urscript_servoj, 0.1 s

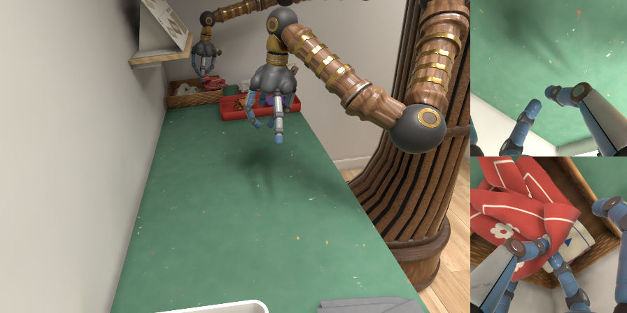R joints 60 86 -98 69 87 -66 8, 828 -579 139, 26 1 -97, 97 3 26, 0, tips 0 -12 180, 93 0 179, 0 8 176, -93 0 179. L joints 62 58 -72 127 62 -116 52, 591 294 219, 18 1 -98, -98 -3 -18, 16, tips 0 6 176, 139 0 161, 0 -30 179, -140 0 160. Torso joints 323. Base. Camera 706 1152 644, 0 -85 -52, -99 7 -10
servoj([1.0413, 1.4954, -1.7112, 1.1972, 1.5107, -1.1485, 0.1467]) # right
rq_move(255) # right
set_thumb([0.000, -0.012, 0.180]) # right
set_index([0.093, 0.000, 0.179]) # right
set_middle([0.000, 0.008, 0.176]) # right
set_ring([-0.093, 0.000, 0.179]) # right
servoj([1.0804, 1.0113, -1.2634, 2.2165, 1.0797, -2.0159, 0.9016]) # left
rq_move(234) # left
set_thumb([0.000, 0.006, 0.176]) # left
set_index([0.139, 0.000, 0.161]) # left
set_middle([0.000, -0.030, 0.179]) # left
set_ring([-0.140, 0.000, 0.160]) # left
set_torso([0.323])
set_base([0.000, 0.000, 0.0000])

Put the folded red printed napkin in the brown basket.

servoj([1.0104, 1.4778, -1.7005, 1.1471, 1.4959, -1.1256, 0.1298]) # right
set_thumb([0.000, -0.004, 0.175]) # right
set_middle([0.000, 0.002, 0.172]) # right
set_ring([-0.092, 0.000, 0.179]) # right
set_index([0.140, 0.000, 0.160]) # left
set_base([0.000, 0.000, -0.0003])
